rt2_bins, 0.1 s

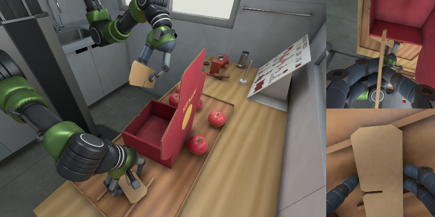R 591 -207 21, 0 0 -100, -35 -94 0, 63, tips 0 -40 146, 12 40 146, -12 40 146. L 549 13 279, -4 -60 -80, 99 6 -10, 0, tips 0 8 145, 12 -7 146, -12 -6 146. Base. Camera 787 -343 528, -35 66 -67, 88 47 1

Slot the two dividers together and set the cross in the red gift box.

0 128 128 128 128 128 128 147 128 128 128 128 128 128 128 128 128 128 128 128 128 128 128 255 128 128 128 128 128 128 128 128 128 128 128 128
